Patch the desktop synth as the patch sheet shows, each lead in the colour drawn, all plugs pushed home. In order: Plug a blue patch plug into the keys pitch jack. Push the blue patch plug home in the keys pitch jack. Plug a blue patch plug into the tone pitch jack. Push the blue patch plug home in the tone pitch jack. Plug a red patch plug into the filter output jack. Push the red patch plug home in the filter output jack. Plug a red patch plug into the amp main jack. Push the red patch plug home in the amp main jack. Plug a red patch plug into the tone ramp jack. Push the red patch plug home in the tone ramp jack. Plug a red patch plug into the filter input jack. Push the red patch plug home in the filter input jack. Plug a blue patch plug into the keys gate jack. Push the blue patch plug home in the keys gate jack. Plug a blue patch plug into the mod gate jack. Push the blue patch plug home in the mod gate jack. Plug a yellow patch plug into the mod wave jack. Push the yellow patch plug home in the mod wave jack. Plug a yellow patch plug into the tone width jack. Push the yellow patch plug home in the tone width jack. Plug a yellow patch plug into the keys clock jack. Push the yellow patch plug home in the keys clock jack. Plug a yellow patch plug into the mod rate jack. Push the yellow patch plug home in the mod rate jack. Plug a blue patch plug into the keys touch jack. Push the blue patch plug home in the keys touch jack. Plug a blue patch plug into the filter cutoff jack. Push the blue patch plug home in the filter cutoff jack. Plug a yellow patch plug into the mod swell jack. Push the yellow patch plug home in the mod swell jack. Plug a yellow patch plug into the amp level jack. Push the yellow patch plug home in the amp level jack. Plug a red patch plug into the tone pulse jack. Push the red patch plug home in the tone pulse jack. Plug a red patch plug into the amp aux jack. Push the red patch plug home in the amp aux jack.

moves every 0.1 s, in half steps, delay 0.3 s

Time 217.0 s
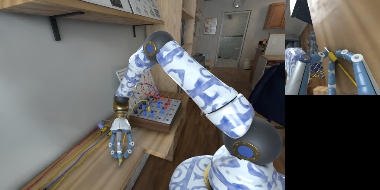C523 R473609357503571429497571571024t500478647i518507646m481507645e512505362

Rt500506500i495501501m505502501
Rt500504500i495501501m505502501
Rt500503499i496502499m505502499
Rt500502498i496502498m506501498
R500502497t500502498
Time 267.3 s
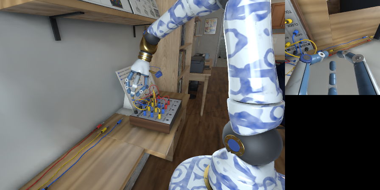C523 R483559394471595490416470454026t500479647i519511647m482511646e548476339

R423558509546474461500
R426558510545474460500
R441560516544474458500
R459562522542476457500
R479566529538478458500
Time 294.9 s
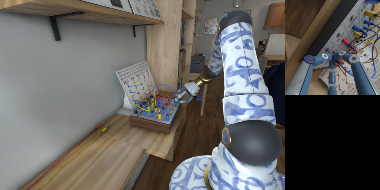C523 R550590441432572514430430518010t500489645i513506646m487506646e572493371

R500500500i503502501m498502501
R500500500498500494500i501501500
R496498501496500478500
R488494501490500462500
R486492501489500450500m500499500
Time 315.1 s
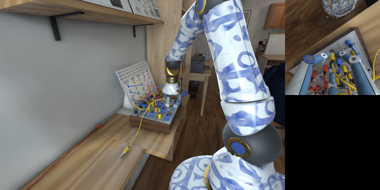C523 R535588415500600500400500499012t500486647i511507647m487508647e545479348

Rt500528482i469482473m531483474
Rt500531478i465479466m535480467
R500502500m534480468
R500508500t500526483i470481473m530482474
R500514500t500521488i475484480m525485481
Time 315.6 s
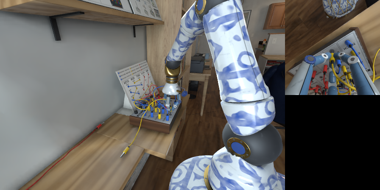C523 R535588415500600500400500499007t500488646i509506646m489506646e545480348

R500520500t500524485i472482476m528483477
R500526500t500527482i469480471m531481472
R500526500t500530479i466479467m534480468
R500528500m534480469
R498530501
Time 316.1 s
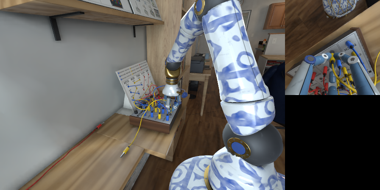C523 R535591415500600500400500499007t500488646i509506646m489506645e545480350

R500522500i467479468
hold
R498518501
hold
hold
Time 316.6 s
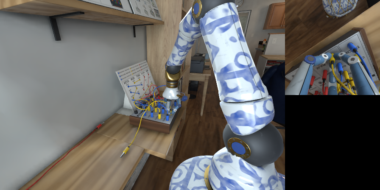C523 R535594415500600501400500499006t500489645i509506645m490506645e544481351

R500508500
R500500500500500500500t500523486i473483478m527484479
R500500500t500508496i490494494m510494494
R500500500t500499500i499500500m501500500
Ri501500500m499500500
Rt500499499i501500499m499500499
Rt500499499i501501499m499501499
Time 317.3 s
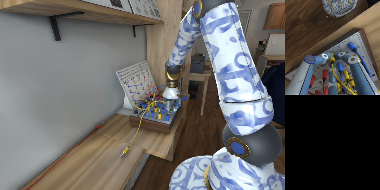C523 R535594415500600501400500499011t500486646i511507646m488507646e545481351

Rt500495500i505503500m496502500
Rt500494501i507504501m494503501
Ri508503501m496502501
Ri507503501
Rt500498500i506502500m499501500
R502494499501500504500t500499500i504502500
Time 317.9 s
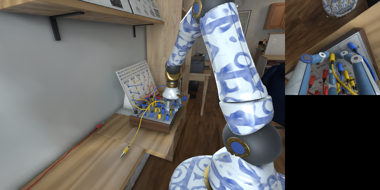C523 R535594415500600501400500499023t500480646i517510646m483510646e544481351

R503488500502500509500
R507482499500500520500i501501501m499500501
R509478498502500532500
R512474499503500543500i498499500
R512474499504500550500i497498500
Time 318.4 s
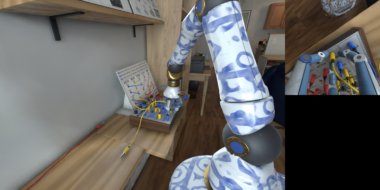C523 R536592415492600501400492499029t500479646i522512646m482511646e548480350

R516472500504500553500
R521470501504500553500i498499500
R530456499505498545500
R538440496504498535500
R544420488502500522500
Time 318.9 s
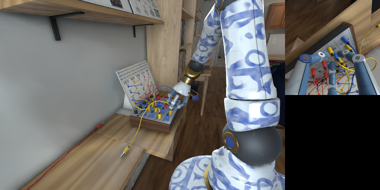C523 R538584415450587504413450498027t500479646i519511647m481511647e561478349

R548404483497500510500
R543396477489502506500
R537398473478508504500
R523408471461516502500
R505426471447522504500
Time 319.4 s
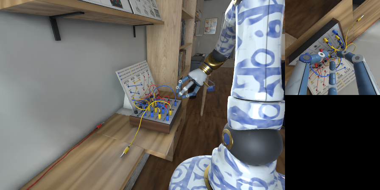C523 R550558411435576504424435502026t500479646i518511647m481511647e566475340

R474452470434526503500
R446472464426528500500
R421492461424528494500
R407504456424530491500
R401512455425530485500
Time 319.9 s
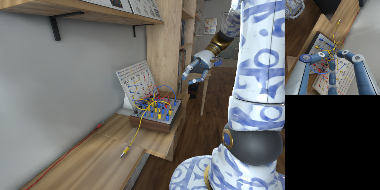C523 R544543401433571479431450552026t500479646i518511647m481511647e565475339

R401518458426528480500
R402532460427528471500
R406546464429528464500
R413564467432528459500
R414578468439530454500
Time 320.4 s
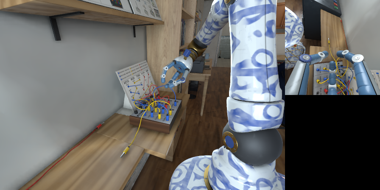C523 R520547390436561454445505583026t500479646i518511647m481511647e558476344

R415584470448532450500
R417586469458536446500
R420588469467540445500
R427590471474540444500
R444592478481538449500
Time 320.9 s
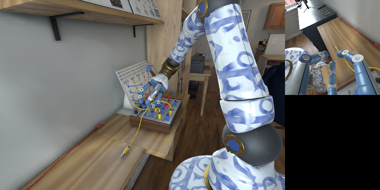C523 R497568381446558439486565574026t500479646i518511647m481511647e546483355

R462592484485536456500
R479582493491526466500e456526512
R493568498496516478500e466524514
R499546498e480516513
R500526500500504497500
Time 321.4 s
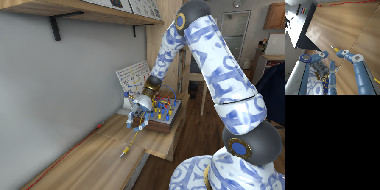C523 R484592376455569443538572557026t500479646i518511647m481511647e533489359

R500512500
hold
hold
hold
hold
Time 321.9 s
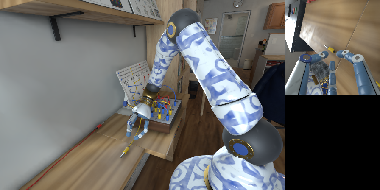C523 R484599376456570444544571555026t500479646i518511647m481511647e530492361

R493506488500492500500
R486512475500484500500
R480518468502478499500
R478520466501476502500
R481520469500480500500
R484522477500484500500
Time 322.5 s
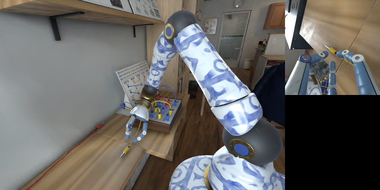C523 R482601371462571440538571560026t500479646i518511647m481511647e527494361

R491522489
R498522497
R500518500
R500516500
hold
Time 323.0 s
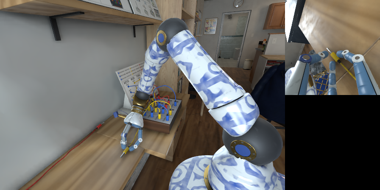C523 R479607366469571436531571564026t500479646i518511647m481511647e522498363

R499508498t500502500i498502501m503503501
Rt500508500i493500501m505502501
Rt500510500i496502501
Rt500505500i495501501m505502501
Ri495501501m505502501
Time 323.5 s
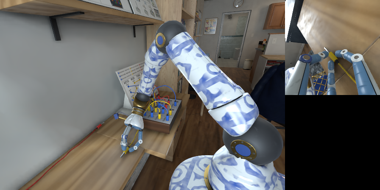C523 R479609366469571436531571564016t500484647i515504646m484504646e522499364

Rt500502499i498502500m502503500
Rt500505498i496502498m504502498
R499502498
R499498498
Rt500503499i497501499
R500496500m504500499
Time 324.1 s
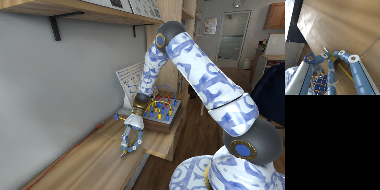C523 R479609366469571436530571564011t500487646i513504646m486504645e521499364

R501486502i496499499
R501472502
R500460500i496500499m504500499
R499456498
R502470499
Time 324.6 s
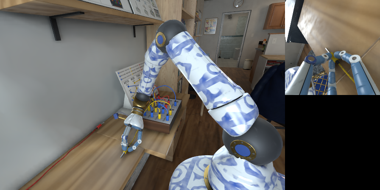C523 R479607366469571436531571564010t500490646i513506646m487506646e523497362

Ri496499498
R500498500
hold
R500500500500498500500
R500500500
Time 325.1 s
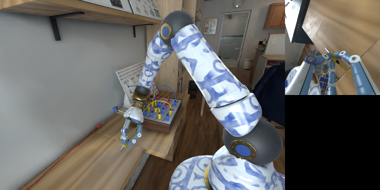C523 R479600366469571437531571564010t500490646i513506646m486506646e525493359

R500496500
R500488500
R503474500501498502500
R506456501504494505500
R523446500505490509500
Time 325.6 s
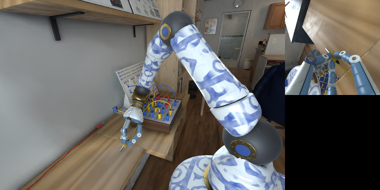C523 R479599366469571436530571564010t500490646i513506646m486506646e525493359

R546442500505484513500
R570444501508480517500
R594448503509476521500
R611454502510474523500
R616458503512474521500
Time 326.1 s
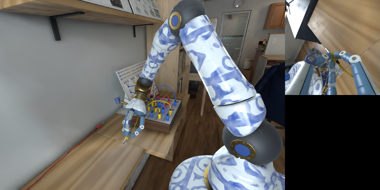C523 R486586366469571437518570570010t500490646i513506646m486506646e535484352

R618460501512474521500
R619460503512474521500
R612462514514474522500
R600470531520476522500
R589478555527476525500
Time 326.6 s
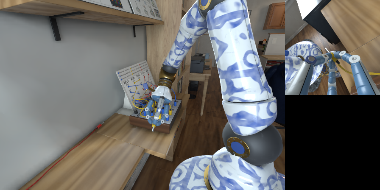C523 R516574367468571438487562578010t500490646i513506646m486506646e551477343

R576486578534478527500
R564494595538480526500
R560498606540478525500
R559500611540478525500
R556500611540480522500
